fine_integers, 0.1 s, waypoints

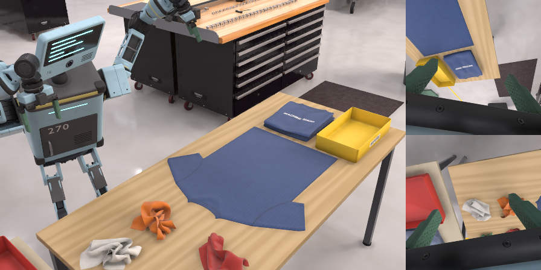R 450 -150 439, 7 3 -100, -34 94 0, 110. L 231 609 560, 10 35 -93, -97 24 -1, 110. Base. Camera 1860 -333 1138, -74 44 -51, 52 85 -2
44990,-15042,43887,-5232,30202,216,11000,23105,60893,55997,-17373,22279,3211,11000,0,0,0

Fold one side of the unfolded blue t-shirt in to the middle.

44984,-15026,43905,-5047,30213,154,11000,23107,60940,55976,-17270,22297,3225,11000,-414,1481,79
